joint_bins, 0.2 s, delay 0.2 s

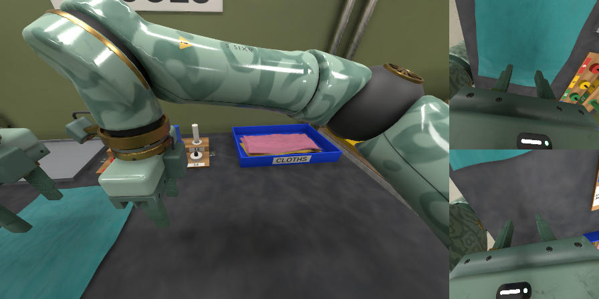R joints 133 -1 -79 94 -114 123 -30, 452 72 95, 0 -1 -100, 100 -7 0, 46. L joints 150 66 -99 124 159 -126 10, 465 285 94, 0 0 -100, 100 -7 0, 46. Torso joints 76. Base. Head -6 36. Camera 292 -9 316, 81 -8 -58, -10 -100 0

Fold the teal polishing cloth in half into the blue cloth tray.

128 128 128 128 128 128 128 107 128 128 128 128 128 128 128 107 128 128 161 128 128 128
